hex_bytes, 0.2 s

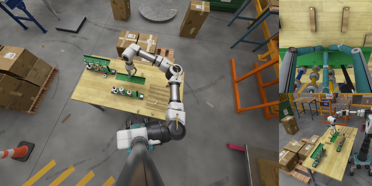R -87 884 529, -1 100 1, 73 1 -68, 11, tips 0 -14 199, 14 9 200, -4 3 194. Base. Camera 1046, 0 93 36, 100 0 0

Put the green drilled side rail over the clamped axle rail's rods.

6498B66A57F57E6803F32800800800800800800800800800800800800
